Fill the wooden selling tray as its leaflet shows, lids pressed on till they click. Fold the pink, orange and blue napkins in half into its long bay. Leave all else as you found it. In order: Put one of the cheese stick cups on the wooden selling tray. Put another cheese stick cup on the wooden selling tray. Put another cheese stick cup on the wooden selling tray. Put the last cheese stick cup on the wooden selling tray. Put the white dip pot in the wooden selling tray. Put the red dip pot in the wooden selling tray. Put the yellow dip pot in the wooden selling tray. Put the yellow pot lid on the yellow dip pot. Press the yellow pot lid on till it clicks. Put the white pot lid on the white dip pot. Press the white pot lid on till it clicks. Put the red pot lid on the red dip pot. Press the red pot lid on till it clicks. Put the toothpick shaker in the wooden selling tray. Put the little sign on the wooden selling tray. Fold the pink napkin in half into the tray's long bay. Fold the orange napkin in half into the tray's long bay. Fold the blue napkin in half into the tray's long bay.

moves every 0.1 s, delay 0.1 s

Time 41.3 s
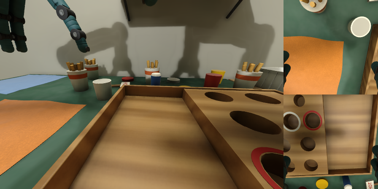C524 R521484278500600500400500510126t500425646i512574647m488574647e591446295 L453496305500600500599500490126t500575645i512426647m488426647e383448285 E506524

hold
E510501
E535502
E568504
E596505
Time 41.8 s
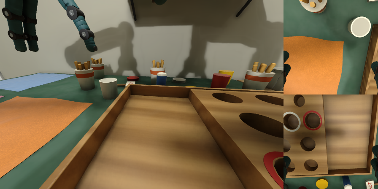C524 R519488278500600501401500515126t500425646i512574647m488574647e588450292 L452500309500600501599500485126t500575645i512426647m488426647e380452293 E513524

E608506
E599505
E571504
hold
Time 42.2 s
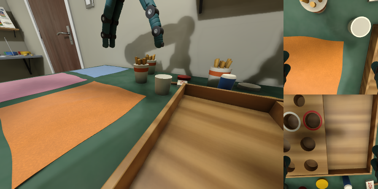C525 R542485263500600500415500553126t500425646i512574647m488574647e612447248 L494497318500600501585500447126t500575645i512426647m488426647e422449332 E537526

hold
hold
hold
hold
hold
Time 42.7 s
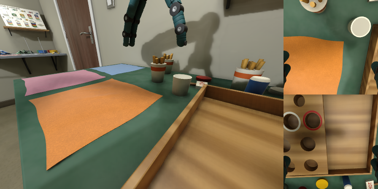C526 R547485258500600500423500564126t500425646i512574647m488574647e614447234 L506497319500600501577500436126t500575645i512426647m488426647e437449342 E540526

hold
E492500
E472500
E442500
E410500
E381500
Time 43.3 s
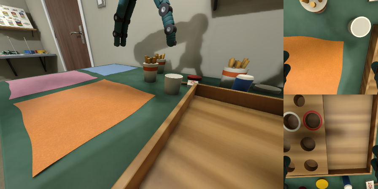C526 R544486258500600500420500561126t500425646i512574647m488574647e612448236 L501498317500600501579500439126t500575645i512426647m488426647e430450337 E532526

E359500
E346500
E343500
E351500
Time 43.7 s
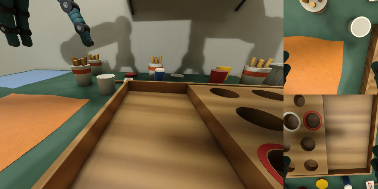C526 R523483277500600500401500513126t500425646i512574647m488574647e592445292 L456495307500600500599500487126t500575645i512426647m488426647e384447289 E502526

E368500
E394500
E426500
hold
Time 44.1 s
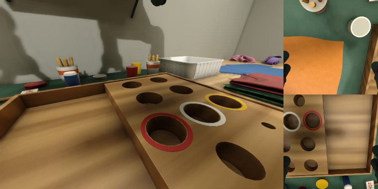C525 R486483279500600500412500453126t500425646i512574647m488574647e534445332 L415495264499600500588500547126t500575645i512426647m488426647e367447208 E466526

hold
hold
hold
hold
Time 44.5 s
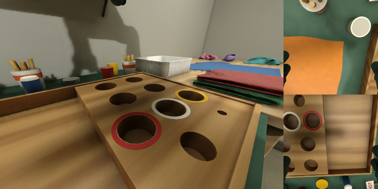C527 R479487279500600500424500435126t500425646i512574647m488574647e515449341 L412499249499600500577500564126t500575645i512426647m488426647e377451185 E460526

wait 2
E505496
E525483
E557463
E590442
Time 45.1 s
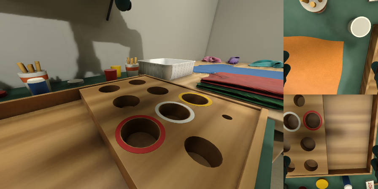C525 R475486277500600500423500436126t500425646i512574647m488574647e511448338 L407498248499600500577500563126t500575645i512426647m488426647e371450184 E463524

E612428
E616425
E602434
E572454
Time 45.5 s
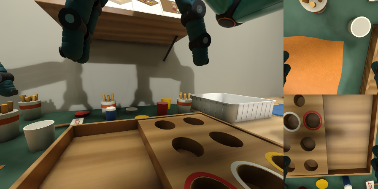C508 R502491278500600500403500476126t500425646i512574647m488574647e561453317 L429503281499600500597500524126t500575645i512426647m488426647e369455238 E489507

hold
hold
hold
hold
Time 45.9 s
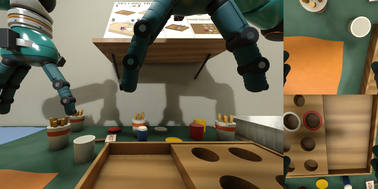C500 R520493279500600500400500499126t500425646i512574647m488574647e587455303 L449505299500600500600500500126t500575645i512426647m488426647e381457271 E500500

hold
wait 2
R500498500e497503501 L500497500
R500492500e494506503 L500491500e500500502
R500484500501500500500e491503502 L500484500501500500500e501498502
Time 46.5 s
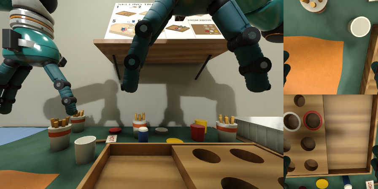C500 R520492278500600501400500500126t500425646i512574647m488574647e587456303 L450504299500600500600500500126t500575645i512426647m488426647e381457272 E500500

R500477499e491496500 L500478500e502491501
R500472499501500500500e491490498 L500472500501500500500e503486500
R500472499e493487497 L500471500e503484500
R500478500e497486495 L500477500e502484498
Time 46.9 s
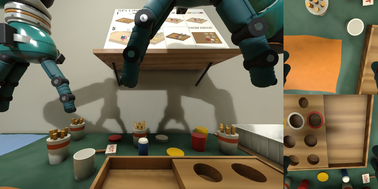C500 R513493279500600502400500501126t500425646i512574647m488574647e575466302 L443505300500600502600500499126t500575645i512426647m488426647e375465275 E500500

R500482500501500500500e499486494 L500481500501500500500e502484497
R500482500e500485493 L501481500e502483496
R499481499e500484492 L500480499e502483496
R499481499e501483490 L500481499e502483494
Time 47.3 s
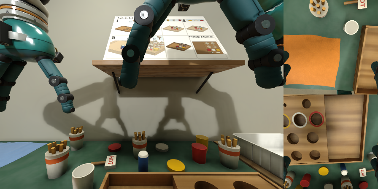C500 R514495278500600503400500501126t500425646i512574647m488574647e576470300 L444506299500600503600500499126t500575645i512426647m488426647e377468273 E500500

R500479499e502481488 L500480500e503481493
R500480500e504480486 L500480500e504480492
R500482500e505482484 L500482500e504482491
R500485501e505484482 L500485500e505485490
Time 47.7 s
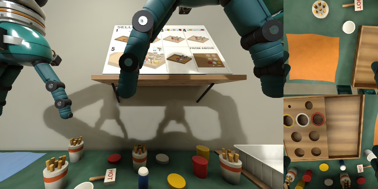C500 R516496277500600503400500500126t500425646i512574647m488574647e579472294 L445507298500600503600500500126t500575645i512426647m488426647e380470268 E500500

R500489501499500500500e507486479 L500490501499500500500e506487489
R500497502498500500500e506494484 L501499501498500500500e506495493
R500503502498500500500 L501504501498500500500e503502498
hold
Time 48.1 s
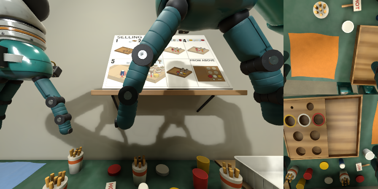C500 R517503276500600500400500501126t500425646i512574647m488574647e583476284 L447514297500600500600500499126t500575645i512426647m488426647e384475263 E500500

hold
hold
hold
E491500
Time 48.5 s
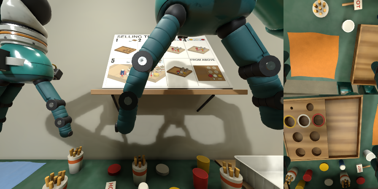C500 R517507273500600500400500500126t500425646i512574647m488574647e583481282 L447519293500600500600500500126t500575645i512426647m488426647e384480260 E500500

E468500
E440500
E420500
E420500
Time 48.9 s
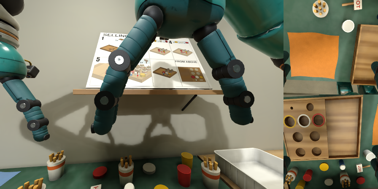C500 R510504276500600500401500490126t500425646i512574647m488574647e575478292 L438516290500600500599500510126t500575645i512426647m488426647e379477249 E491500

R500499500 E442500
hold
hold
hold
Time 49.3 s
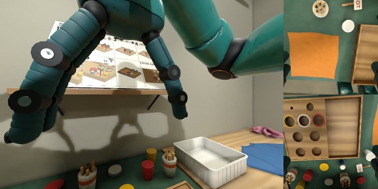C500 R499503276500600500408500461126t500425646i512574647m488574647e556477310 L427515267499600500592500539126t500575645i512426647m488426647e382476211 E477500

hold
L500500500
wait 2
E502513
E504539
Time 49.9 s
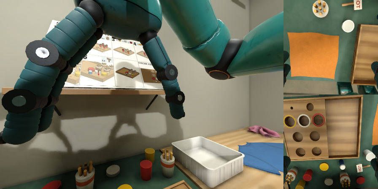C500 R499503275500600500409500460126t500425646i512574647m488574647e555477311 L426515266499600500591500540126t500575645i512426647m488426647e382476209 E477500

E508573
E511605
E514628
E514636
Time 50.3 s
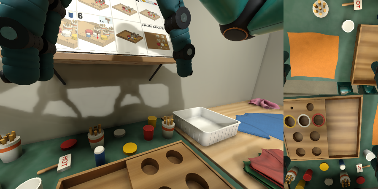C514 R497499278500600500407500464126t500425646i512574647m488574647e555473311 L424511272499600500593500536126t500575645i512426647m488426647e378472217 E479522

E514630
E511608
E508575
hold
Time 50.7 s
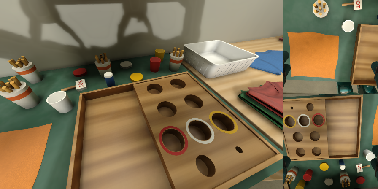C546 R498485280500600500405500470126t500425646i512574647m488574647e557459309 L424497279499600500595500530126t500575645i512426647m488426647e375458227 E482549

hold
hold
hold
hold
hold
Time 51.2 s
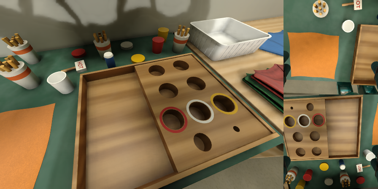C555 R501485282500600500404500472126t500425646i512574647m488574647e562459310 L428497283499600500596500528126t500575645i512426647m488426647e377458232 E483554

hold
E508499
E530497
E563493
E596489
E621487
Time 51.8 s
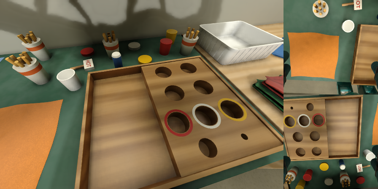C554 R499485284500600500403500478126t500425646i512574647m488574647e561459308 L426497288500600500597500522126t500575645i512426647m488426647e372458241 E489554

E632485
E627486
E607488
E575492
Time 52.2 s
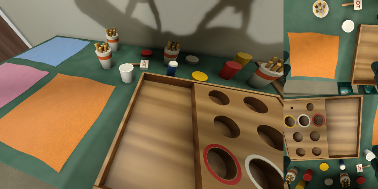C551 R529485274500600500404500527126t500425646i512574647m488574647e595459265 L467497313500600501596500473126t500575645i512426647m488426647e397458297 E523550

hold
hold
hold
hold
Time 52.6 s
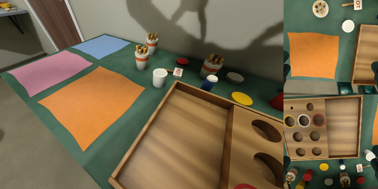C549 R540485263500600500417500556126t500425646i512574647m488574647e599459234 L493497319500600501583500444126t500575645i512426647m488426647e421458326 E534549

hold
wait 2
B496500500
B483500500
B468500500
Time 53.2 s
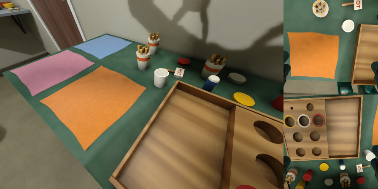C549 R539485259500600500418500557126t500425646i512574647m488574647e599459230 L493497316500600500582500443126t500575645i512426647m488426647e421458324 E534549

B458500500
B458500500
B467500500
B485500500
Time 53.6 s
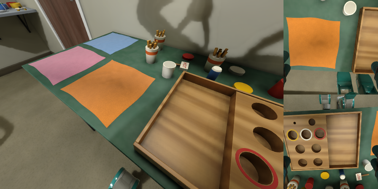C548 R538487261501600501418500558126t500425646i512574647m488574647e599461233 L492499318500600501582500442126t500575645i512426647m488426647e423460329 E534549

hold
hold
hold
hold
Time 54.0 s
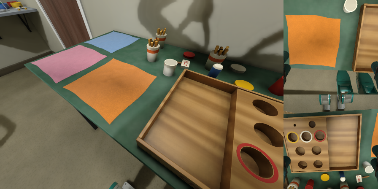C548 R541486263500600500418500557126t500425646i512574647m488574647e600459232 L495498320500600500582500443126t500575645i512426647m488426647e424458327 E534549

hold
hold
hold
hold
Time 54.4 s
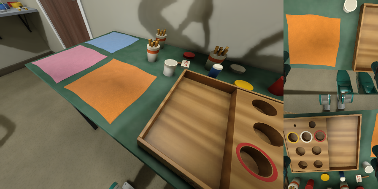C548 R541485263500600500418500557126t500425646i512574647m488574647e600459232 L495497320500600501582500443126t500575645i512426647m488426647e424458328 E534549

hold
E499500
E485498
E458493
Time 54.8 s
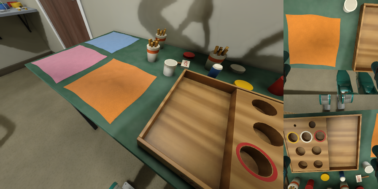C548 R541485262500600500418500557126t500425646i512574647m488574647e600459232 L495497320500600501582500443126t500575645i512426647m488426647e424458328 E534549

E423488
E392483
E371480
E364478
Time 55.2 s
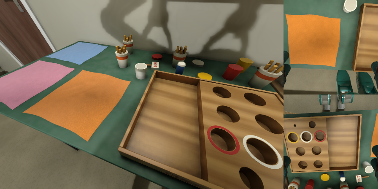C546 R528489270500600500406500534126t500425646i512574647m488574647e593463256 L469501313500600501594500466126t500575645i512426647m488426647e398462302 E515546

E372479
E394483
E429489
hold
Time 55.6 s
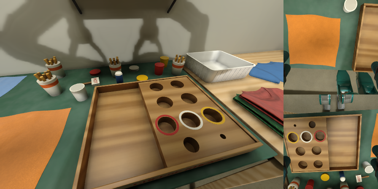C541 R503488279500600500402500482126t500425646i512574647m488574647e566462300 L431499286500600500598500518126t500575645i512426647m488426647e375461241 E483541

hold
hold
hold
hold
hold
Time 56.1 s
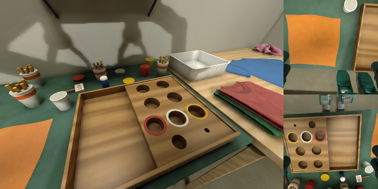C540 R498490280500600500406500467126t500425646i512574647m488574647e557464311 L425502276499600500594500533126t500575645i512426647m488426647e376463223 E480540

hold
R501501502500502500500e505497500
R503502503499504500500t500501500e510494501
R507503506499508500500t500504501i500497501m500497501e518490501
R510505510498511500500t500502500i500498500m500498500e525489500
R512504513498514501500t500505502i500496502m500496502e530487498
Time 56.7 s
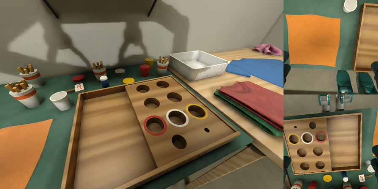C540 R499491281500600499404500473126t500426646i512573647m488573647e561462311 L425502276500600500594500533126t500575645i512426647m488426647e376463223 E480540

R513506514497516501500t500501499i500499499m500499499e532488497
R514507514497517501500t500504501i500497501m500497501e531489496 L500501500
R513507515498518501500t500500499i500500499m500500499e529490495
R513507516498517501500t500504501i500498501m500498501e526495495
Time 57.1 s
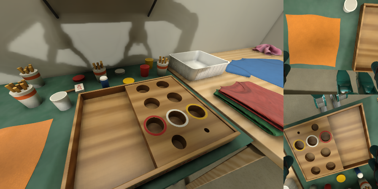C540 R505493287498600496400498496123t500430646i512570647m488570647e574456310 L425502276500600500594500533126t500575645i512426647m488426647e376463223 E480540

R513507516497517501500t500510502i500492502m500492502
R513508516497517501500t500500499i500500499m500500499
R512507516498517501500t500506501i500495501m500495501
R511507516498517500500t500495498i500502498m500502498
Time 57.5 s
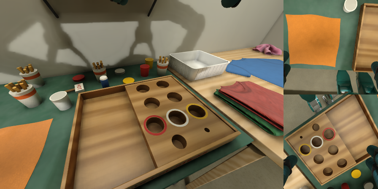C540 R511497295495600493403497525113t500435647i512566648m488566648e587456307 L425502276499600500594500533126t500575645i512426647m488426647e376463223 E480540

R511508517497517500500t500502500i500499500m500499500
R511508517497517501500t500510501i500493501m500493501
R511508517498516501500t500500499i500501499m500501499
R511508517498516501500t500504500i500497500m500497500
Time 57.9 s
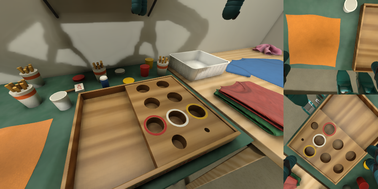C540 R515500301492599490411498546110t500437647i512565648m488565648e592458305 L424502276500600500594500533126t500575645i512426647m488426647e376463223 E480540

R511509517497517501500t500494498i500502498m500502498
R511509517497517500500t500501500i500500499m500500499
R511508518498517500500t500507501i500495501m500495501
R510508517498517502500t500501500i500499500m500499500
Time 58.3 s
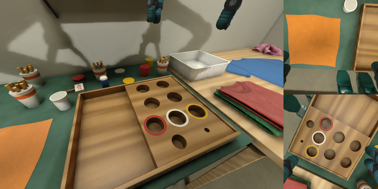C540 R520504308489599489425499567109t500437646i512563647m488563647e599460302 L425502276499600500594500533126t500575645i512426647m488426647e376463223 E480540

R510509517499517503500t500498499i500499500m500499500
R511509518499516503500t500499499i500499500m500499500
R511509518499516504500t500499499i500499499m500499499
R511509518499516504500t500503500i500498500m500498500e516499489
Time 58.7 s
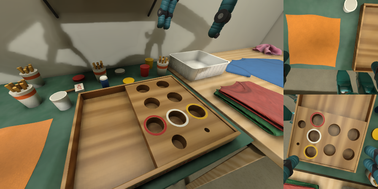C540 R526508317482598490447499585104t500440646i512561647m488561647e606461298 L425502276500600500594500533126t500575645i512426647m488426647e376463223 E480540

R512509518500516504500t500510501i500492501m500492501
R512509519500517504500t500502500i500499500m500499500
R512510519499517504500t500507501i500495501m500495501
R511509519499517505500t500497499i500501499m500501499
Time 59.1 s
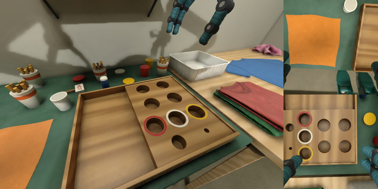C540 R531512325474596495470497595094t500445646i512557648m488557648e612462293 L425502276500600500594500533126t500575645i512426647m488426647e377463223 E480540

R511509520500516505500t500505500i500495500m500495500
R510510520500516504500t500498499i500501499m500501499
R509510520500517504500t500507500i500494500m500494500
R508511520499517504500t500497499i500501499m500501499
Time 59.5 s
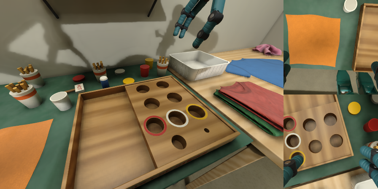C540 R535516332468595501491496600090t500447646i512554647m488554647e615463291 L425502276499600500594500533126t500575645i512426647m488426647e376463223 E480540

R507511521499516504500
R506512521500516504500t500496499i500502499m500502499
R504513521500517505500t500499500i500499500m500499500
R502514522500517505500i500499500m500499500
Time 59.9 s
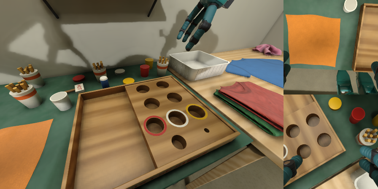C540 R538521341463593509516497599092t500445645i512554646m488554646e617465289 L425502276499600500594500533126t500575645i512426647m488426647e377463223 E480540

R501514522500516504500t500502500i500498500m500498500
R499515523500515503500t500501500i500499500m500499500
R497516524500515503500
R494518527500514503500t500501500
